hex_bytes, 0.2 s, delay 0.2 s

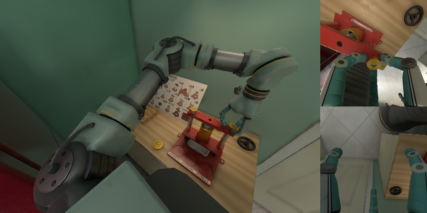R 466 405 -13, 0 100 0, -42 0 91, 142, tips 0 -82 147, 71 41 147, -71 41 147. L 291 338 282, 0 100 0, 95 0 32, 37, tips 0 27 146, 23 -14 146, -23 -13 146. Base. Head 44 39. Camera 595, 0 64 77, 100 0 0

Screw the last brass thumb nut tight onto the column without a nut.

8008008008008008000008008008008008008008008008008018038047FB801302BC7800800800800800800800800800800800800800800
